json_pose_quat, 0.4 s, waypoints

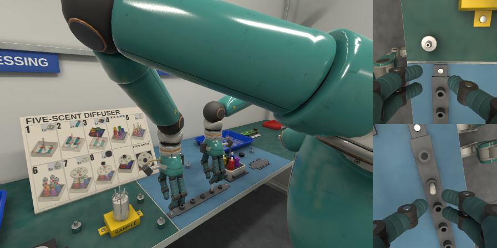R 381 78 73, -8 1 -100, -98 19 8, 16, tips 0 -17 146, 12 16 146, -12 16 147. L 374 258 68, -6 1 -100, 100 -7 -6, 29, tips 0 24 145, 12 -22 147, -12 -22 147. Base. Camera 2 522 436, 74 -61 -28, -63 -78 5
{"right": {"position": [0.381, 0.078, 0.073], "rotation": [0.026, 0.637, -0.770, -0.029], "gripper": 0.016, "thumb": [0.000, -0.017, 0.146], "index": [0.012, 0.016, 0.146], "middle": [-0.012, 0.016, 0.147]}, "left": {"position": [0.374, 0.258, 0.068], "rotation": [0.023, -0.732, -0.681, 0.021], "gripper": 0.029, "thumb": [0.000, 0.024, 0.145], "index": [0.012, -0.022, 0.147], "middle": [-0.012, -0.022, 0.147]}, "base": [0.000, 0.000, 0.000]}

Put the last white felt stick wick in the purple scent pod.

{"right": {"position": [0.381, 0.077, 0.073], "rotation": [0.025, 0.638, -0.769, -0.030], "index": [0.012, 0.016, 0.147]}, "left": {"position": [0.365, 0.296, 0.054], "rotation": [0.019, -0.723, -0.691, 0.018], "index": [0.012, -0.023, 0.147], "middle": [-0.012, -0.022, 0.146]}}
